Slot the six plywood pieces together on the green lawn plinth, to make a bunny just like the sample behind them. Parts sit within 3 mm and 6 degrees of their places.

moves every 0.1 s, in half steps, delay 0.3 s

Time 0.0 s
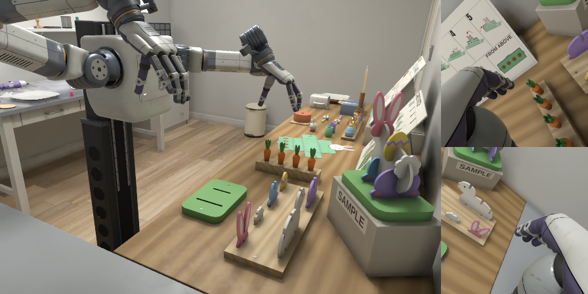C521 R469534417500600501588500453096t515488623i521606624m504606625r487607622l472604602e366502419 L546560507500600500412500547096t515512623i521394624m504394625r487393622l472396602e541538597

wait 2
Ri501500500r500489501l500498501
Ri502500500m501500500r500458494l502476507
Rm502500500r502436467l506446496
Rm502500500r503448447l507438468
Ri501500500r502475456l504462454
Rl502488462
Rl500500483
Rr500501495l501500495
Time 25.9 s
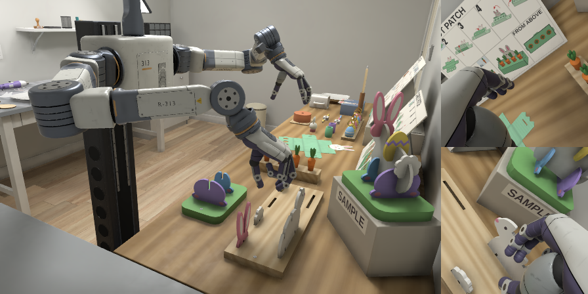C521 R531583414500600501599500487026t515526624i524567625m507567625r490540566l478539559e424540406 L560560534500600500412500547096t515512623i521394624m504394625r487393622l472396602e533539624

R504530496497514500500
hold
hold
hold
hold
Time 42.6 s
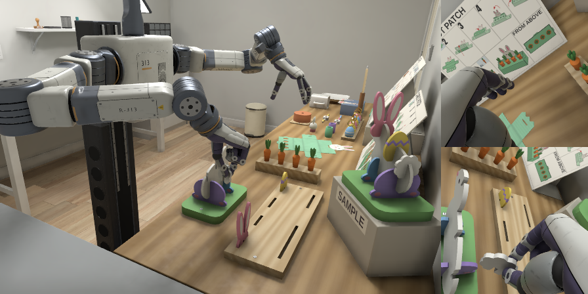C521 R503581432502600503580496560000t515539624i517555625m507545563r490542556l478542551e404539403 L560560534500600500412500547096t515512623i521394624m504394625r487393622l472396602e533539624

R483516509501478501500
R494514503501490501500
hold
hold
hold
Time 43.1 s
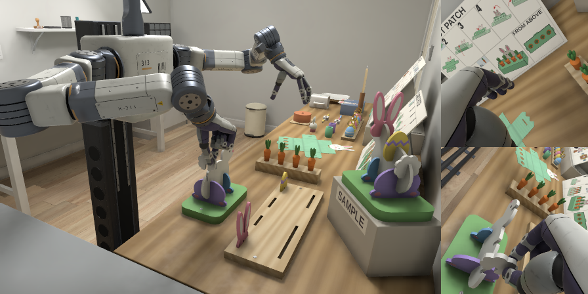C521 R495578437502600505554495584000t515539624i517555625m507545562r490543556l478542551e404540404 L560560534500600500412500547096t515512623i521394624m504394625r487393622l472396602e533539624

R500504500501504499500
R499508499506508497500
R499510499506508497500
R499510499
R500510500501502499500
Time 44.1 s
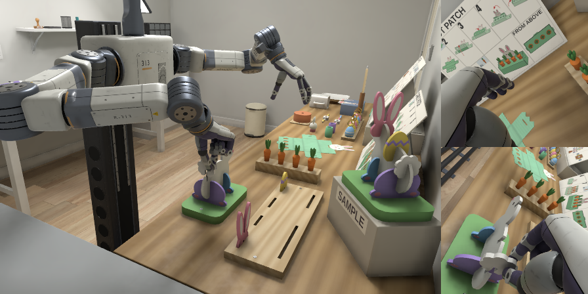C521 R495582437504600509557491582000t515539624i517555625m507545562r490543556l478542551e402542404 L560560534500600500412500547096t515512623i521394624m504394625r487393622l472396602e533539624

R500510500e500498500
R500512500
R500512500
R500512500
R500510500
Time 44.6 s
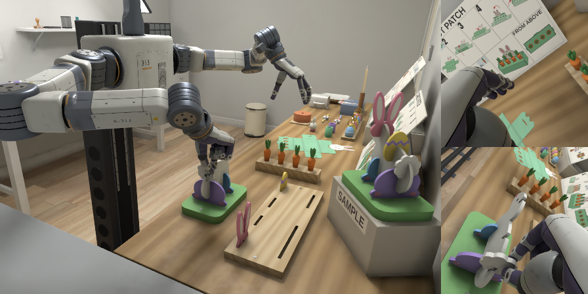C521 R495585437503600509557491582000t516539624i517555625m507545562r490543556l478542551e401542404 L560560534500600500412500547096t515512623i521394624m504394625r487393622l472396602e533539624

R500510500
R500512500
R500512500
R500512500
R500510500
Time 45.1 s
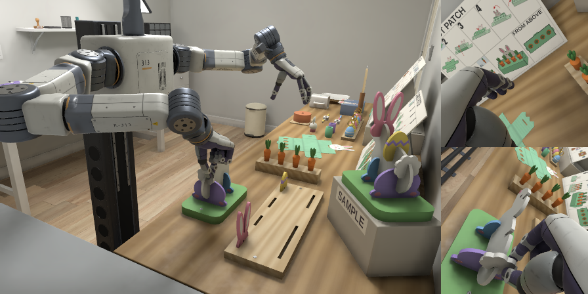C521 R495588437504600509557491582000t516539624i517555625m507545562r490543556l478542551e401542404 L560560534500600500412500547096t515512623i521394624m504394625r487393622l472396602e533539624

R500506500
hold
R500502500
hold
hold
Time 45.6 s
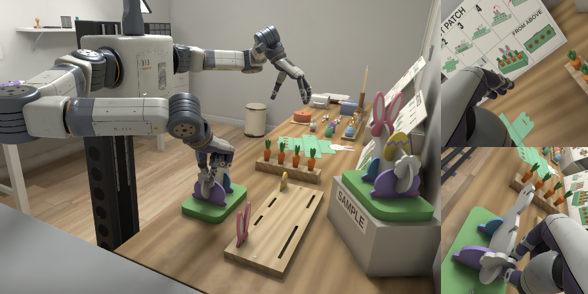C521 R495590437504600509557491582000t516539624i517555625m507545562r490543556l478542551e401543404 L560560534500600500412500547096t515512623i521394624m504394625r487393622l472396602e533539624

Rt501506498i500494498
R500500500t500501500i500499500
Rt500498500i500502500
Rt500496500i500504500
Rt500494500i499506500m500500502r500499502l500499501
Rt500494500i499506500m500500504r500498503l501498503
Rm500499505r500497505l501498506
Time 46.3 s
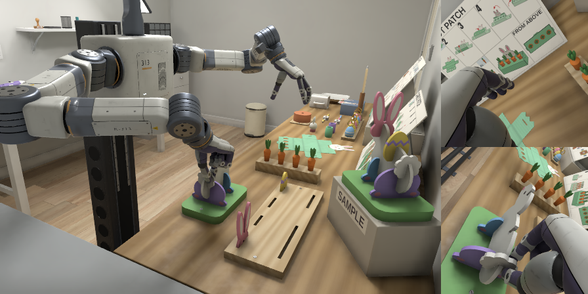C521 R495590437504600509557491582000t515538624i517556626m507545562r490543556l478542551e401543404 L560560534500600500412500547096t515512623i521394624m504394625r487393622l472396602e533539624

Rm500498508r500499506l500499503
Ri499500500m500499505r500500504l500500502
Ri499500500m499501504r500501503l500500502
Rm499500502r500500502
Rm500500502r500500502
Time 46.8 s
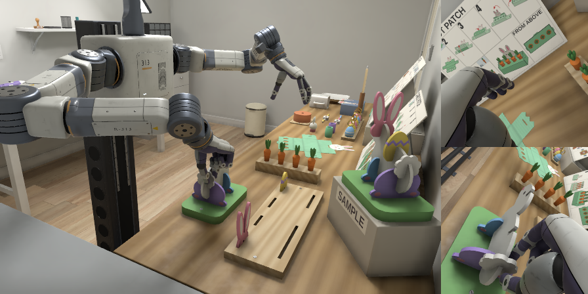C521 R495590437504600509557491582007t515531624i516563625m507544568r490540561l478540556e401543404 L560560534500600500412500547096t515512623i521394624m504394625r487393622l472396602e533539624

Rl501500501
Rm500500502r500499501l501500501
Rr500499501
Rl500499501
R500492500t500496500i500504500
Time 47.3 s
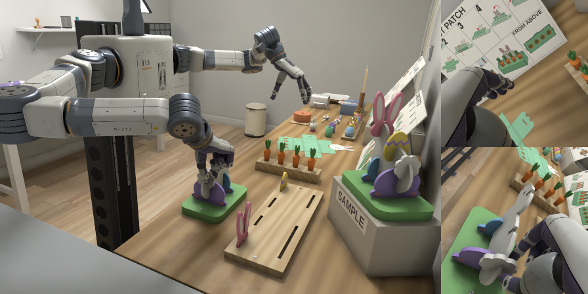C521 R495590437504600509557491582007t515531624i515563625m507544573r490541565l478540558e401543404 L560560534500600500412500547096t515512623i521394624m504394625r487393622l472396602e533539624

R500476500
R507460504500506500500t500496500
R528458517500520500500
R551470530499536501500
R573494543499552504500e542486499
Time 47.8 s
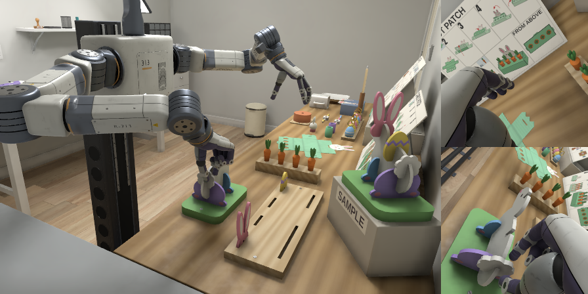C521 R495587437504600509557491582012t515528624i515566625m506544574r490540566l478539559e401543404 L560560534500600500412500547096t515512623i521394624m504394625r487393622l472396602e533539624

R581514548499562504500
R584522551497570503500
R583522550497574503500
R583522550497576503500e592518520
R585522550497580503500
